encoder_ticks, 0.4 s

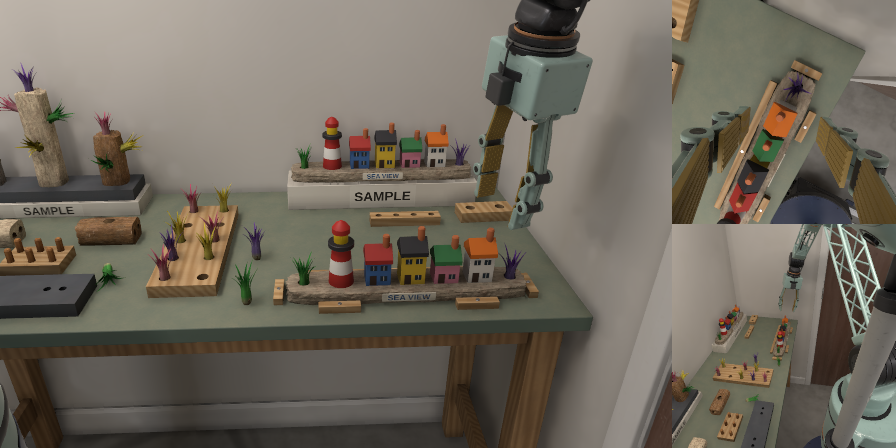R joints 21 41 97 12 41 -1, 815 -255 182, 9 12 -99, -48 -86 -14, 85. Torso joints 144. Base. Camera 55 -567 544, 67 58 -46, 66 -76 -1
2290,2514,3147,2188,2512,2035,85,144,0,0,2048

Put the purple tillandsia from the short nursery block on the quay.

2248,2420,3257,2101,2512,2052,85,144,0,0,2048
